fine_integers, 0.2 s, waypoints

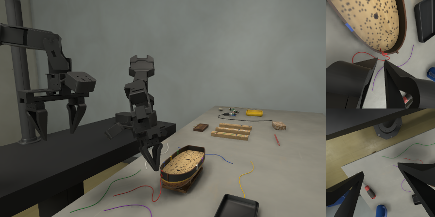R 312 -173 203, 1 -2 -100, 0 100 -2, 66. L 452 10 79, 35 -12 -93, 74 -58 35, 13. Camera 798 -468 355, -54 82 -19, 83 55 -1
31224,-17327,20280,-20,31354,-353,6600,45211,1037,7901,25448,12719,3783,1322

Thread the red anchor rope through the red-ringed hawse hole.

31226,-17328,20276,-47,31347,-335,6600,45825,1179,8740,25532,13320,2075,1299
